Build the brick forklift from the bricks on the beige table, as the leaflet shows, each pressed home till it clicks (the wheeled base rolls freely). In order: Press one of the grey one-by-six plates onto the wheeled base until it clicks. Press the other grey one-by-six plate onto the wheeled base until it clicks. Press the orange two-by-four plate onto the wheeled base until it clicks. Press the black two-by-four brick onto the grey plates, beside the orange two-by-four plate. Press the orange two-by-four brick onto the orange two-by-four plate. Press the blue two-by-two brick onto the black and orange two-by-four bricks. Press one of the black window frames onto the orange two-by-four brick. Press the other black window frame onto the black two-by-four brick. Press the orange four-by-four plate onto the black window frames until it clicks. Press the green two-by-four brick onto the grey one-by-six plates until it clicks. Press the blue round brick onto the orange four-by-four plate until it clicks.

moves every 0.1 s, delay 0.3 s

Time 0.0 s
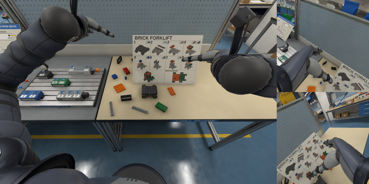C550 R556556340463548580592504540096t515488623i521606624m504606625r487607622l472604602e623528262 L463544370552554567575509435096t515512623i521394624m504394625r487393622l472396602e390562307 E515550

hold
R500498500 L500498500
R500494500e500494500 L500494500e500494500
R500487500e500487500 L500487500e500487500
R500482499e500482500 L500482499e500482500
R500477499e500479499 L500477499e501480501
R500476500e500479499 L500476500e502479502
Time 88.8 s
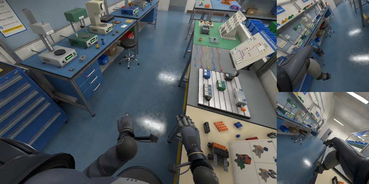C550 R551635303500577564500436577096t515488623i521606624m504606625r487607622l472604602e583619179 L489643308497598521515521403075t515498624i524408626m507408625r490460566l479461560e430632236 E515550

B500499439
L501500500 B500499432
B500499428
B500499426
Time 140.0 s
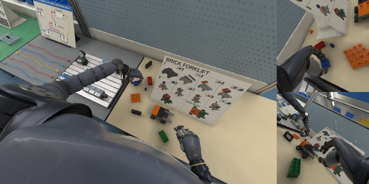C562 R551646269489575566487434574016t515531624i524563625m506563626r491540566l479539560e540599150 L497667357500600500403500477027t514477624i524436626m506434625r491459558l479460553e413605306 E525562

L501481499500501500500
L503472496500503500500
L506468489500505499500r500499499l500499499
L513468478500509499500
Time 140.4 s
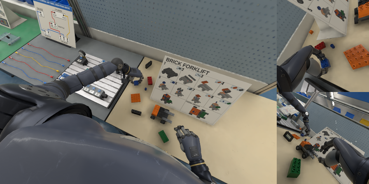C562 R551646269489575566487434574016t515531624i524563625m506563626r491540566l479539560e540599150 L498663357500600500402500478027t514477625i524436626m506434625r490459557l478459552e412604306 E525562

L520472467500512500500
L525479460499513500500
L527484457499513500500
L527489456499513499500
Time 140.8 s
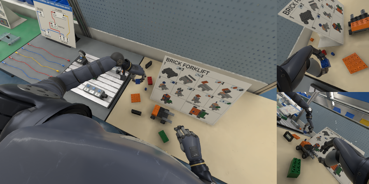C562 R551646269489575566487434574016t515531624i524563625m506563626r491540566l479539560e540599150 L505649346501600501400501493027t514477625i524436626m506434625r490458556l478458551e410601309 E525562

L527493456499513499500
L527496456499513500500
L527498456500512500500
L526501458500512499500
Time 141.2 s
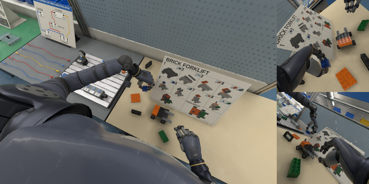C562 R551646269489575566487434574016t515531624i524563625m506563626r491540566l479539560e540599150 L516645326501600499401501513027t514477625i524436626m506434625r490458556l478458551e416604309 E525562

L525504461499512499500
L521506467499511500500
L516508474499509500500
L510510483500505499500
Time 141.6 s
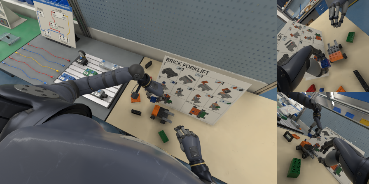C562 R551646269489575566487434574016t515531624i524563625m506563626r491540566l479539560e540599150 L526645310502600499404502529027t514477625i524436626m506434625r490458556l478458551e426610309 E525562

L505510490
L502506495
hold
hold
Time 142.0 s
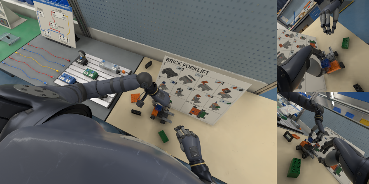C562 R551646269489575566487434574016t515531624i524563625m506563626r491540566l479539560e540599150 L531650301502600498407502537027t514477625i524436626m506434625r490458556l478458551e431613307 E525562

hold
L500500500
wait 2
L501503499498500503500t501487497i498510497m501503499r500499500
L502506497498500505500
L502505498499500503500
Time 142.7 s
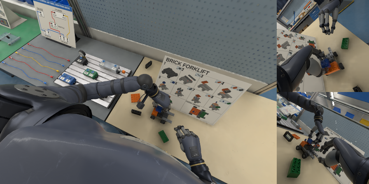C562 R551646269489575566487434574016t515531624i524563625m506563626r491540566l479539560e540599150 L532650301502600498407502537027t514477625i524436626m506434625r490458556l478458551e431613307 E525562

L501503499
L500503500
L500503500
hold
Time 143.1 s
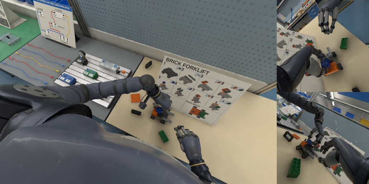C562 R550646269489575566487434574016t515531624i524563625m506563626r491540566l479539560e540599150 L532652301498600496407499537027t514477624i524436626m507434625r490457556l478458551e433614307 E525562

hold
L500501500
hold
hold
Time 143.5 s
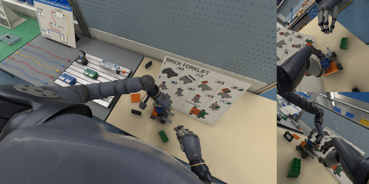C562 R551646269489575566487434574016t515531624i524563625m506563626r491540566l479539560e540599150 L532652301498600496407499537027t514477624i524436626m507434625r490457556l478458551e434614307 E525562

L500503500t503479495i498514495m499506498l500500501
L500505500t505469490i497519493m499511496
L500506500t505468489m499512496
L499508501t505467489i497520493l501500500
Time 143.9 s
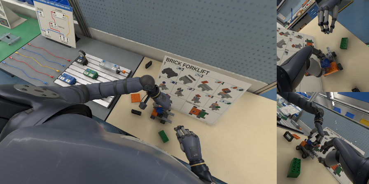C562 R551646269489575566487434574016t515531624i524563625m506563626r491540566l479539560e540599150 L532653301498600496407499537027t514477624i524437626m507434625r490457556l478458551e434614307 E525562

L499509501t505468489
L498509501i498520492
hold
L498508501
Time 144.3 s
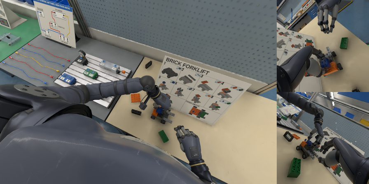C562 R551646269489575566487434574016t515531624i524563625m506563626r491540566l479539560e540599150 L533653301498600496407500537026t514476624i523437626m506435625r490457556l478458551e434614307 E525562

hold
hold
hold
L498505501t502483496i498510497m500506498
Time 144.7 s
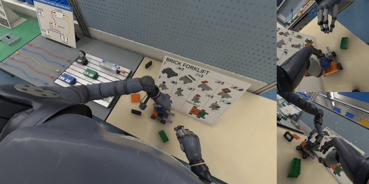C562 R551646269489575566487434574016t515531624i524563625m506563626r491540566l479539560e540599150 L533654301499600497407500537025t514477624i525437626m507435625r490457556l478458551e434614307 E525562

L498503501t501500500i500501500m500501500
L498501500t500501500i500499500m500499500
L499500500t500502500i500497500m500497500
Lt500502500i500496500m500496500
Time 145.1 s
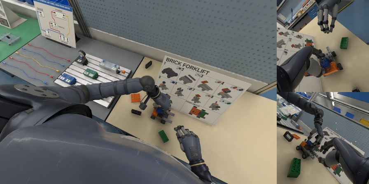C562 R551646269489575566487434574016t515531624i524563625m506563626r491540566l479539560e540599150 L532653301498600496407500537027t514478624i525437626m507435625r490457556l478458551e434614307 E525562

Lt500506500i500489500m500492500r500501502l500501501
Lt501504500m500492500r500500504l500500503
Lt501501500i499493500r500501504l500501504
hold
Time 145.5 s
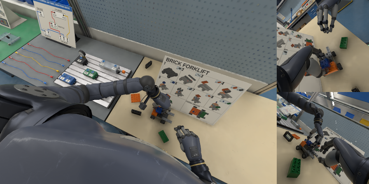C562 R551646269489575566487434574016t515531624i524563625m506563626r491540566l479539560e540599150 L532653301498600496407499537037t514482624i525431626m507430625r490457557l478458552e434614307 E525562

Li499500500r500503504l501503504
L500499500t500499500r500502504l501502503
L500494500l501501503
L500488500r500500502
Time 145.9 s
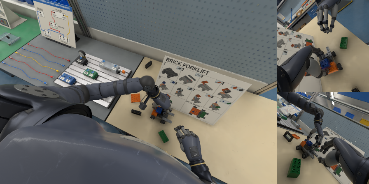C562 R551646269489575566487434574016t515531624i524563625m506563626r491540566l479539560e540599150 L532653300498600496407499537044t515483624i524424626m507424625r490460563l479461557e434614307 E525562

L500482500r500500502
L500480500l500500501
L500482500
L500485500
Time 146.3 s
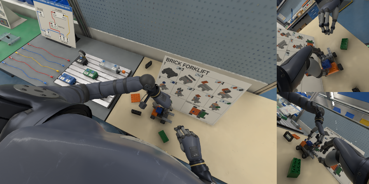C562 R551646269489575566487434574016t515531624i524563625m506563626r491540566l479539560e540599150 L532649301498600496407499537043t515482624i523424626m507424625r490460565l479461559e434613308 E525562

L500491500
hold
hold
hold
